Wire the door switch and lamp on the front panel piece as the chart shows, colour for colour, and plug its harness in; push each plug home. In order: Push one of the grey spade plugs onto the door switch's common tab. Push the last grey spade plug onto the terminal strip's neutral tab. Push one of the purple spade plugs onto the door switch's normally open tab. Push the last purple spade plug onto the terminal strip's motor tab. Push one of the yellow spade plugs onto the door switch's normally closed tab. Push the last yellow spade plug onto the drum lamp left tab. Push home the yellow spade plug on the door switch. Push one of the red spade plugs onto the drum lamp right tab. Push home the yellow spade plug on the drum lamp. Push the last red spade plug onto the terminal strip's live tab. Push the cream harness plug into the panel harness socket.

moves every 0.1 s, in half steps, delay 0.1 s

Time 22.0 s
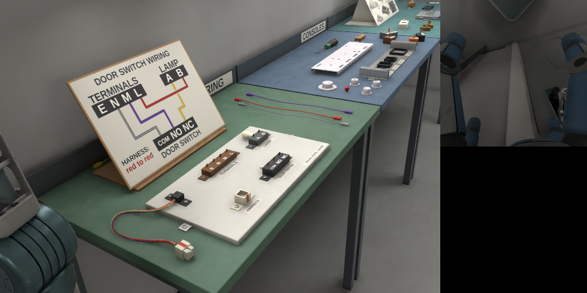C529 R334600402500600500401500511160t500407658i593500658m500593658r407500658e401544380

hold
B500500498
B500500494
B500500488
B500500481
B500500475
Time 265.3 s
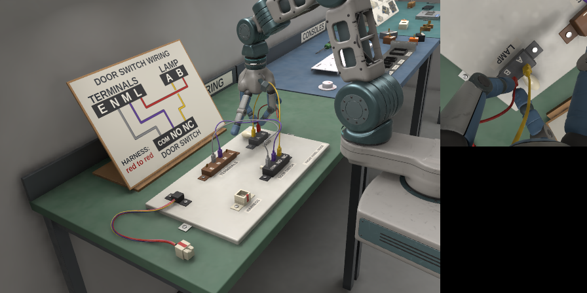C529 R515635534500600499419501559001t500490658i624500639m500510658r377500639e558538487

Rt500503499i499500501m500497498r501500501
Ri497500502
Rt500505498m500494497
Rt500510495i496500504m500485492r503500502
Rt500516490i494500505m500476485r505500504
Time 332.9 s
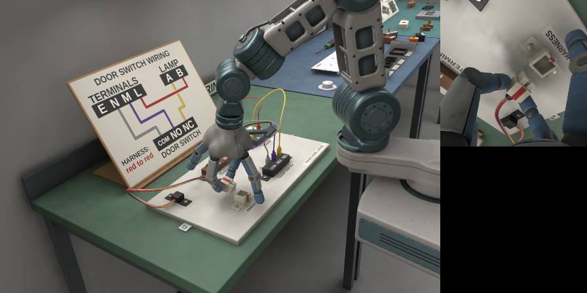C529 R488641463486599510442500419021t500481657i598500656m500522657r401500656e556536461

hold
hold
hold
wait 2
R503502498t500505498m500489495r501500500
R507504496
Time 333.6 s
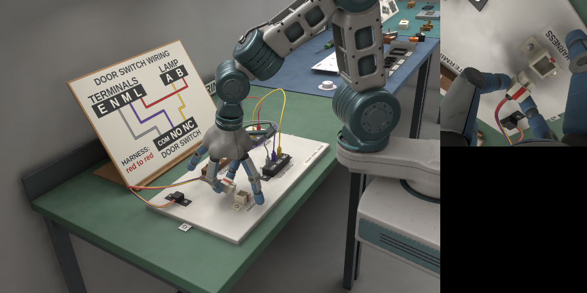C529 R488642463487599510441500419021t500481657i598500656m500522657r401500656e556536461

R507504496
R507504496
R507504496
R507502496
R507496496498500497500
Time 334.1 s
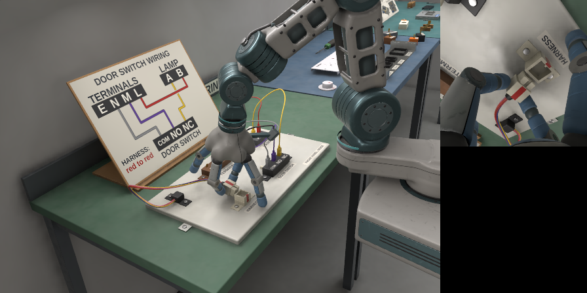C529 R490643462486599510441500419021t500481657i598500656m500521657r402500656e557535461

R507490496495500491500
R507490496494500490500
R508490493492500491500
R509490492491500489500
R509490495491500489500
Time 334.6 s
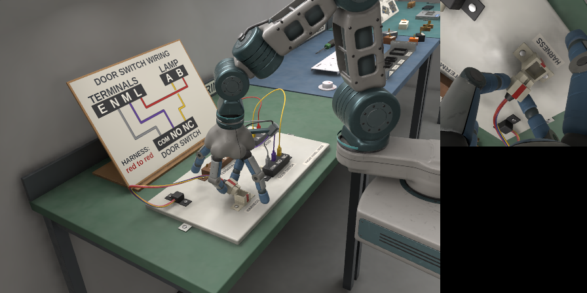C529 R492640461493600505441500419021t500481657i598500656m500521657r402500656e556536462

R509492495493500488500
R509492495494500490500
R510494494494500490500
R510496494491500489500
R510498494491500489500
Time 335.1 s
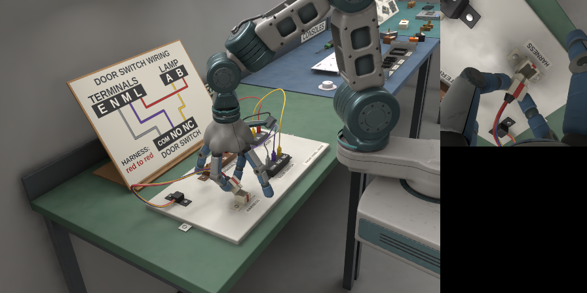C529 R493638459501600500441501419021t500481657i598500656m500521657r402500656e554536463

R510500494491498489500
R512502493493498488500
R510504494494500490500
hold
R503502498
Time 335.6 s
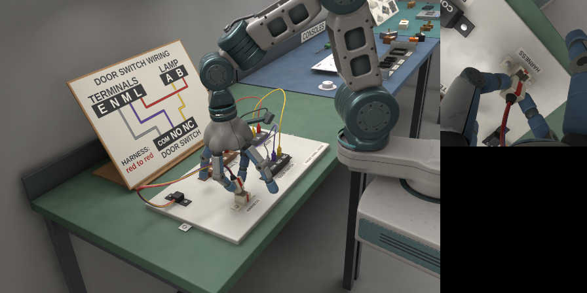C529 R496638458511599493441501419021t500481657i598500656m500521657r402500656e551537464

R503502498499500498500
hold
hold
hold
Rt500509497i502500499m500485493r498500499
Rt500520489i506500497m500469481r494500497
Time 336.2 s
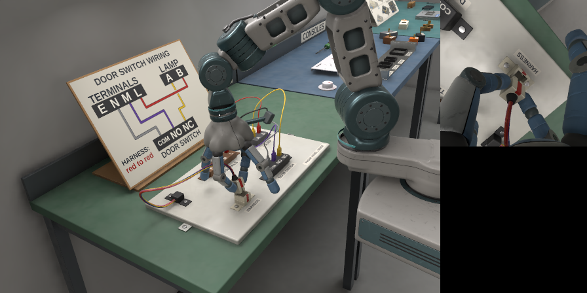C529 R496638458511599493441501419021t500481657i598500656m500521657r402500656e551537464

Rt500531479m500455464
Rt500534475i502500499m500451457r498500499
Rt500533477i498500501r502500501
Rt500532478i496500502r504500502
Rr504500502
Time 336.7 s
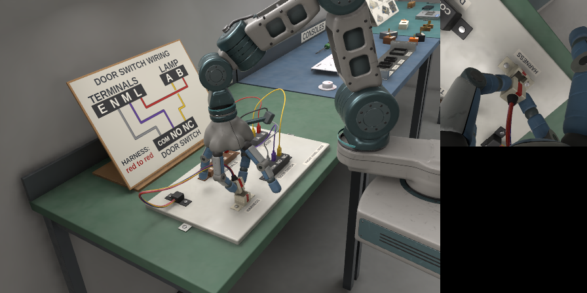C529 R496638458512599493441501419018t500483656i601500654m500521657r399500654e551537464

Rm500451456
R500498500
R502496499
R502494499505500509500
R502492499510500517500e537490484
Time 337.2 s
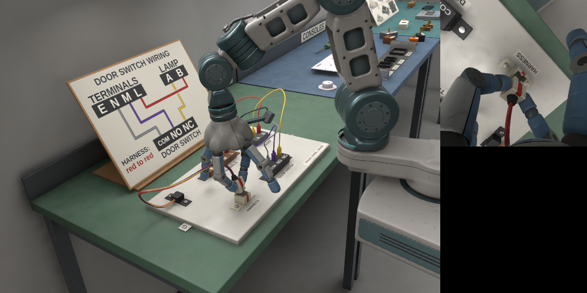C529 R496638457511599493441501419018t500483656i599500655m500521657r402500655e551537464

R503492498514500519500
R503496498513500518500
R503498501509500511500
hold
hold
